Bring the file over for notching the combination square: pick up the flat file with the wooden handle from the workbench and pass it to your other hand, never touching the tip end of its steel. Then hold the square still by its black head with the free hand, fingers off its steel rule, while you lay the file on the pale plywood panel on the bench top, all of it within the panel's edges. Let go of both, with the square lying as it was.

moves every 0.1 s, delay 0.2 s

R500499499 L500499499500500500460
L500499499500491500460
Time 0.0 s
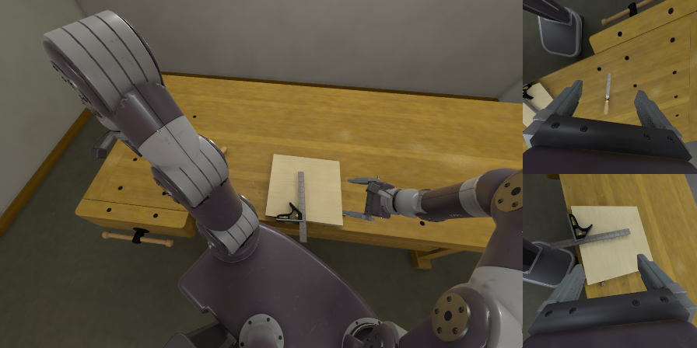C559 R569659326453576545522460589094e580554272 L412637345501600499423501563094e453536310

L501499499500478500470
L501499498500464500500
R501500498 L501499498500452500500
L501499499500446500500
L501499499500445500500
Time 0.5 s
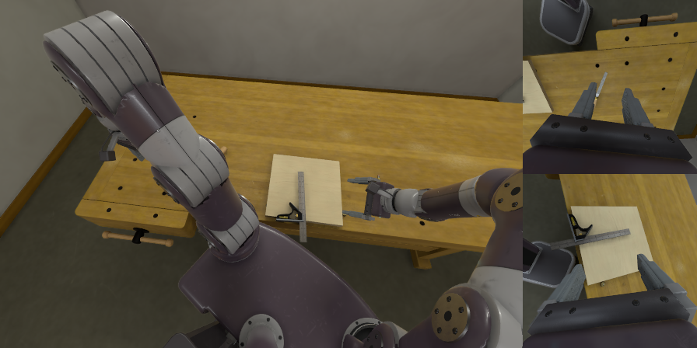C559 R569659326453576545522460589094e580554272 L412637345501600499402501519047e453536310

L500499499500444500500
L500499499500444500500
R501499499 L500499499500445500500
L501499499500445501500
L501499498500448501500
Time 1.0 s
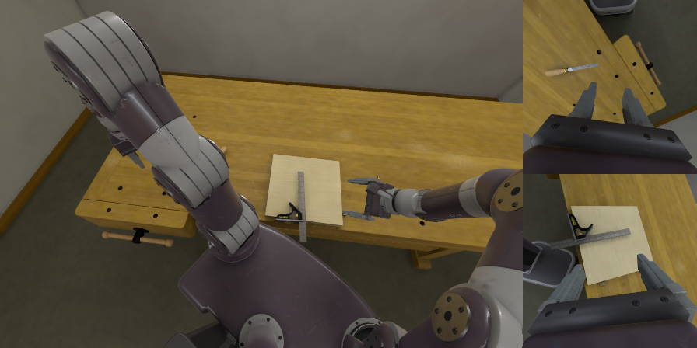C559 R569659326453576545522460589094e580554272 L412637345501600499432500426047e453536310

L501499498501454500500
L503503502502466497500
L506510506503481493500
L509516510504489489500
L511519513506490487500
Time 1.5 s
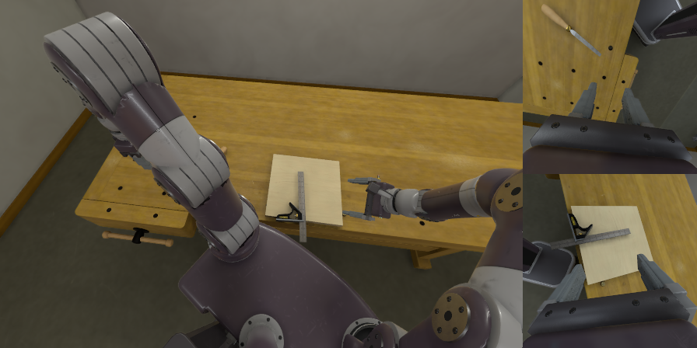C559 R569659326453576545522460589094e580554272 L413639347505600502497502400047e451537312

L512521514506489486500
L513521514507489487500
L513522515507488487500
L512521516507487487500
L512522516507487488500
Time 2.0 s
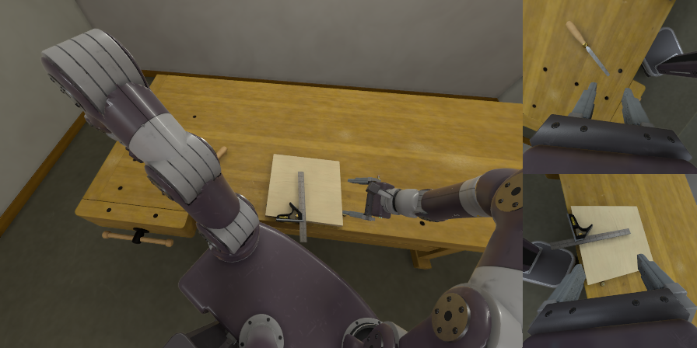C559 R569659326453576545522460589094e580554272 L419651355527595515520510402047e442545317

L512523516507487488500
L512524517507487489500
L512524518507486489500
L513524518506485490500
L513526518505485490500
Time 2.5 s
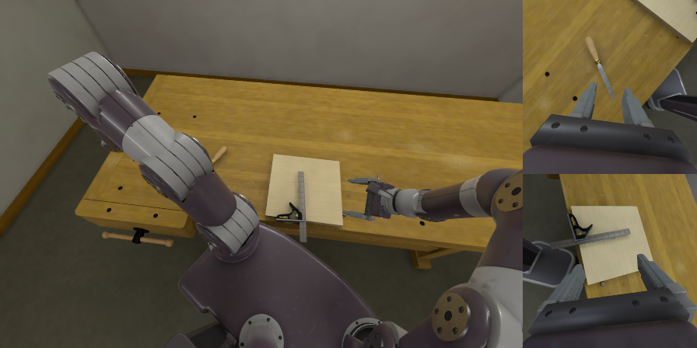C559 R569659326453576545522460589094e580554272 L425664364541585534545513412047e432556322

L512527519504484490500
L512529520504484491500
L513530520502484492500
L513531520501484492500
L512529519500485493500
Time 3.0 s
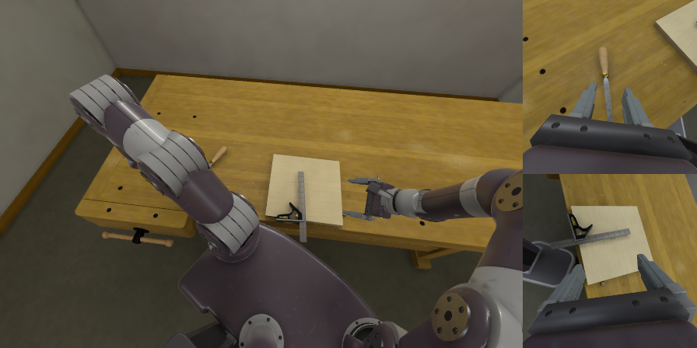C559 R569659326453576545522460589094e580554272 L432679375542575550571507429047e427570330

L510525516499487495500
L509520512498492498500
L507514508
L504508505500499500500
L502503501
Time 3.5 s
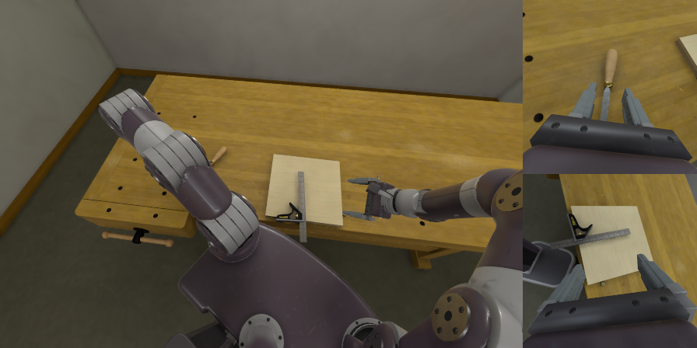C559 R569659326453576545522460589094e580554272 L437692383539574556583499444047e428582337

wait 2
L500498499
hold
L500500499
L501505500
L501512501
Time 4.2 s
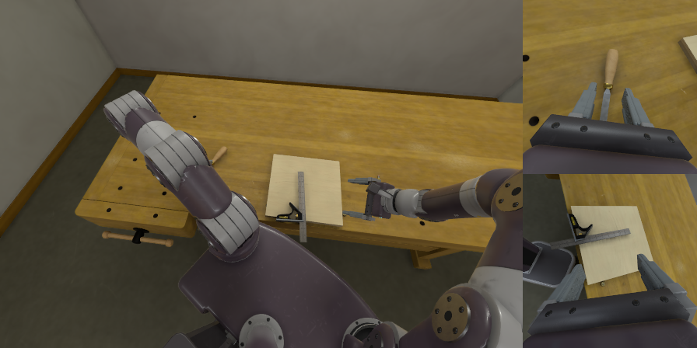C559 R569659326453576545522460589094e580554272 L437693384538573556583499444047e428583338

L502517503
L502520503
L502518502
L502514501
L502510501
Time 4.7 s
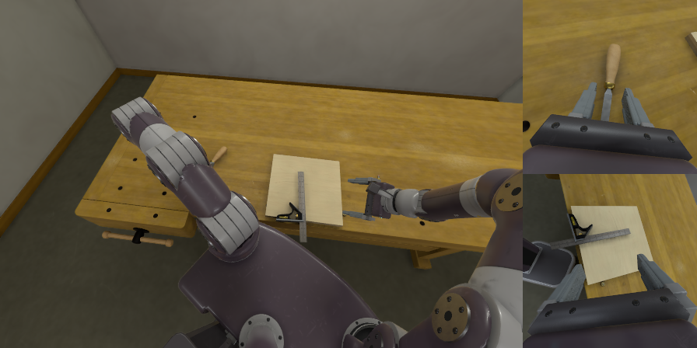C559 R569659326453576545522460589094e580554272 L438701385539573556583499444047e428592341

L502507500
hold
hold
hold
hold
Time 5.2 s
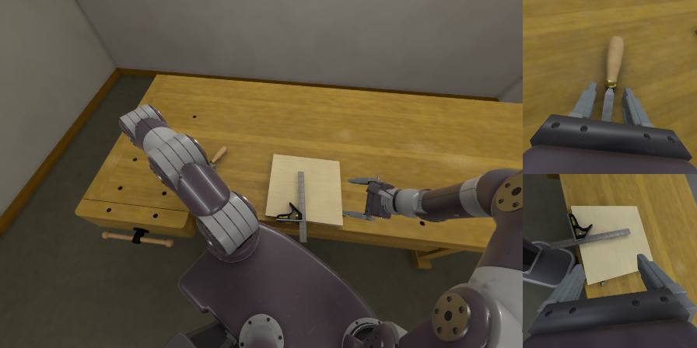C559 R569659326453576545522460589094e580554272 L438706386538573556583499444047e428595342

hold
L500498498
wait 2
L501499498500500500460
L501499498500500500460
L500499499500500500460
L500498499500500500485
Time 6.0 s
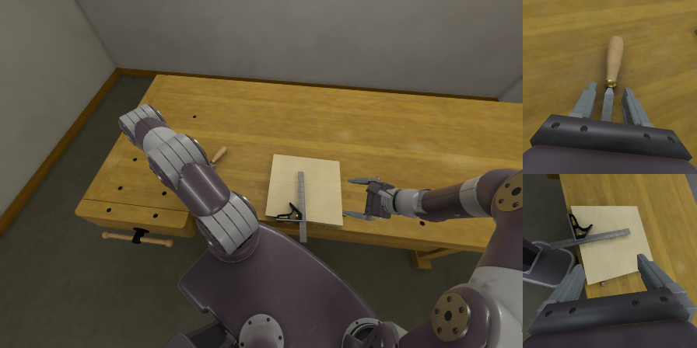C559 R569659326453576545522460589094e580554272 L439705385538574556583499444027e428595341

hold
hold
R500499499500500500466 L501498499
Re499500499 L504492498e499492502
R500500499499501501500 L507484496
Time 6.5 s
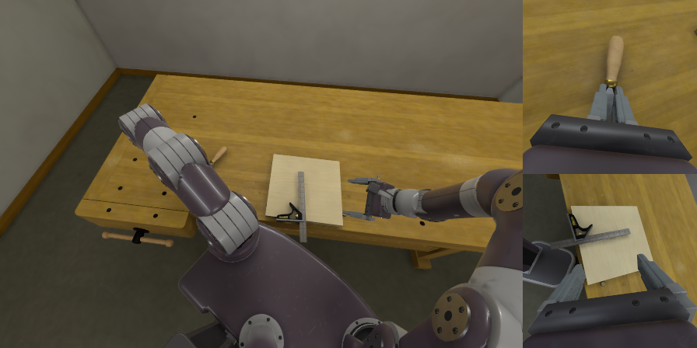C559 R569659326453576545522460589083e580554272 L439705385538574556583499444015e428595341

R500500499498502502500 L513474494501504500500
R500500499498502502500 L519466491501509500500
R500500499498502502500 L527462488500515500500
R500500499497502503500 L535462485500518500500
R500500499496503504500 L543469482500520499500
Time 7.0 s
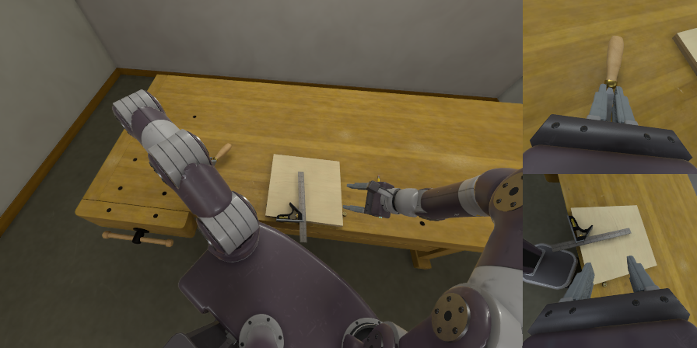C559 R569659326452576544525464590060e580554273 L447692382544574551576500435015e432581341

R500500500496503504500 L548477480500520499500
R499501500496503504500 L552486479500520499500
R499501500495503504500 L553491478500520499500
R499500500495504504500 L554494476500520499500
R499500499495504505500 L554495476500520499500
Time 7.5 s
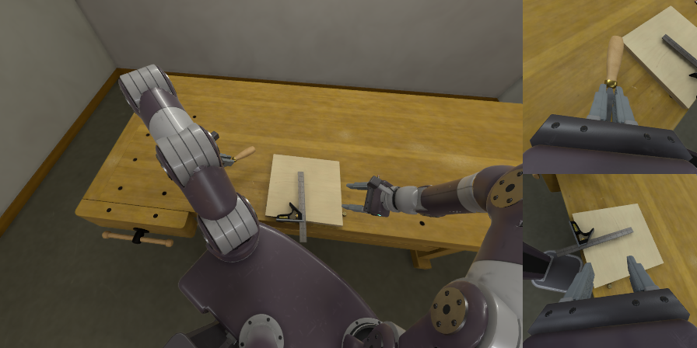C559 R568660327449576540533474591060e581556274 L471681373559574533549500413015e444570343

R499500499496504505500 L554495476500520499500
R500500500496503504500 L553494477500520499500
R499500500495503504500 L552494476500520499500
R499501499495504504500 L552495476500520499500
R499500499496504504500 L552495476500520499500
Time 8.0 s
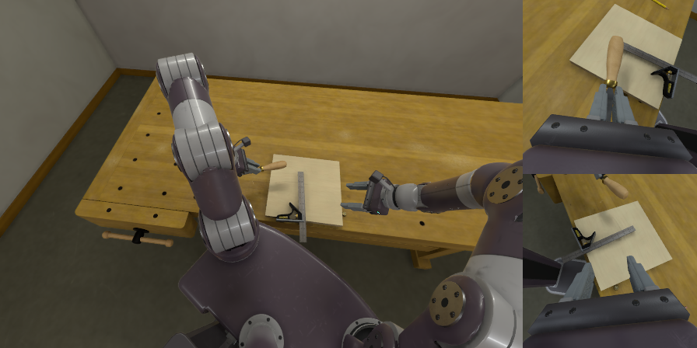C559 R567660327446575537540485590060e582557276 L499679361567574510515500401015e462567348

R499500499496503504500 L552494476500520499500
R499500499496503504500 L552494476500520499500
R499500499497503504500 L551494476500519499500
R500500500497502503500 L550494477501519499500
R500500500497502502500 L548494477501519499500
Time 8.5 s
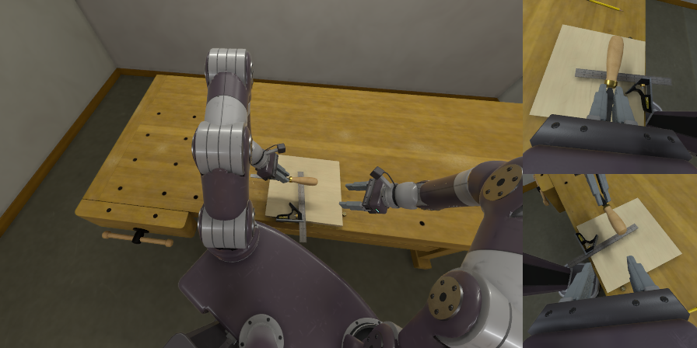C559 R567661328442574535547495588060e583558278 L526677349566573485479499402015e486565349

R499500500498502502500 L542495480500517499500
R498501500499501502500 L535496483500513499500
R498502502 L526497488500510499500
R498502503 L517497491500507500500
R498502502 L508498495
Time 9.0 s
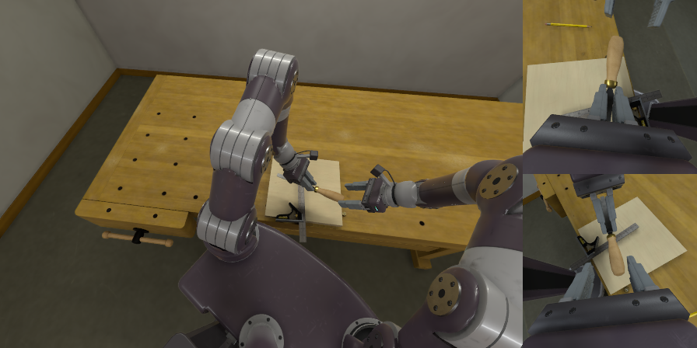C559 R566662329440573534549500587060e583560279 L546675341560573468453500412015e504565345

R498502501
L500499499
hold
R500499499
hold
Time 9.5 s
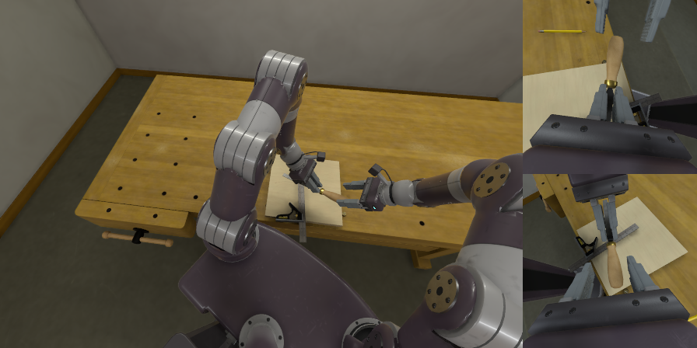C559 R566663330440573534549500587060e583561280 L548675340559573467451500413015e507565344

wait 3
R499498498 L499499499
hold
L499499499
hold
hold
R500507501
R499516503
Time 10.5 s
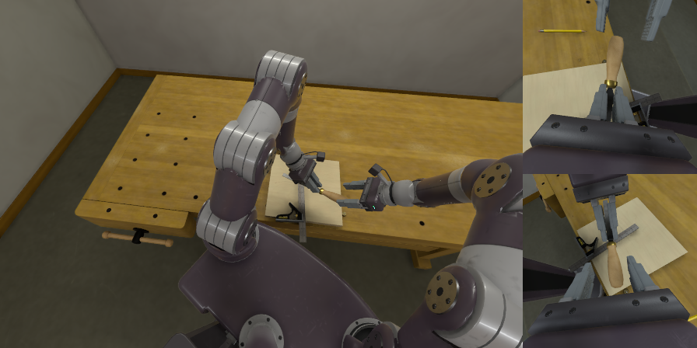C559 R565663330440573534549500587060e583561280 L548675340559573467451500413015e506565344

R498520504
R497520503501500499500
R497516501
R497511499
R499505499
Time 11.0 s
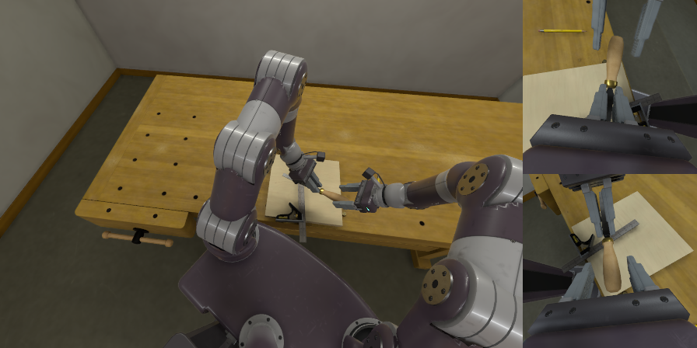C559 R564672332441573534548499587060e584568284 L548675340559573467451500413015e506565344

hold
hold
hold
R500499499500500500460
R500499499500500500460
R499499499500500500460
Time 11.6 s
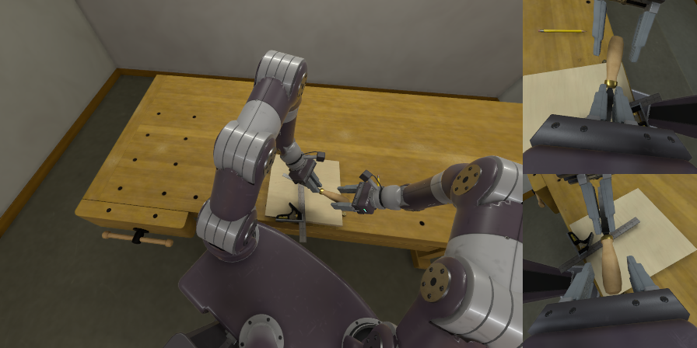C559 R564674332441573534549499587058e584569285 L548675340559573467451500413015e506565344

R499500499500500500470
hold
hold
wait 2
L500499499500500499532
hold
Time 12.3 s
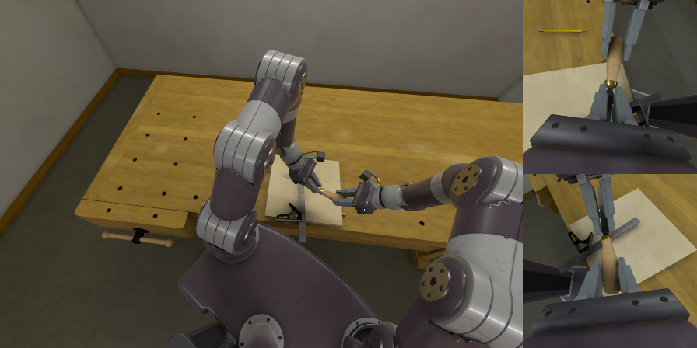C559 R564674332441573534549499587030e584570285 L548675340559574467451500413015e506565344

hold
hold
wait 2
L496491501
L491483502500500501500
L481476500501497503500
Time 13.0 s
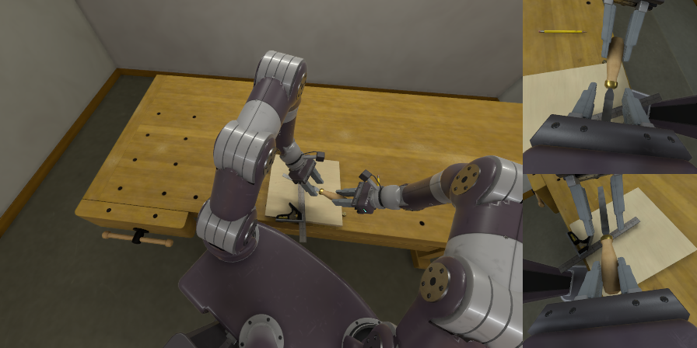C559 R564674332441573534549499587030e584570285 L547674340560573467451500413047e505564344

L473474496502494505500
L466486485502490507500
R500498498 L463503474502487509500e485485486
L464516470503485511500e491496491
L467524472503485511500
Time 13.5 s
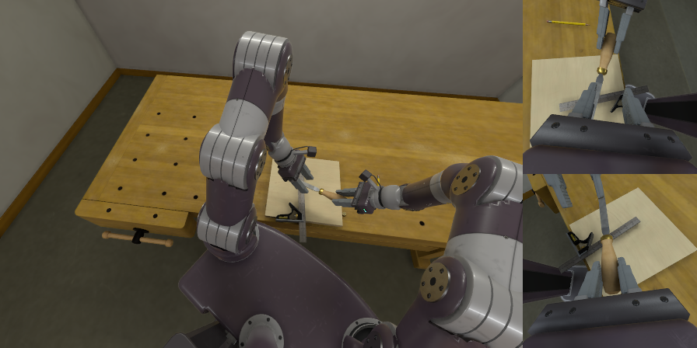C559 R564674332441573534549499587030e584570285 L533667335556580477464499407047e496552336

L472533476502485511500
L476537480502486511500
L481535485503489510500
L486528489503491508500
L490521492502494505500
